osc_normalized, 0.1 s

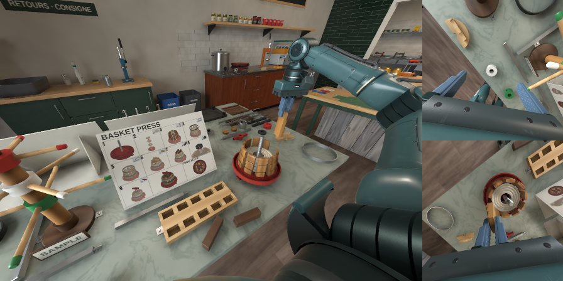R 404 -549 306, 0 0 -100, 34 94 0, 11. L 339 399 254, 0 0 -100, 68 -74 0, 110. Base. Camera 106 -45 529, 71 -42 -57, -51 -86 0

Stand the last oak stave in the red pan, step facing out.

[0.001, -0.020, -0.178, 0.000, 0.000, 0.000, 1.00, 0.000, 0.000, 0.000, 0.000, 0.000, 0.000, -1.00, 0.000, 0.000, 0.000]
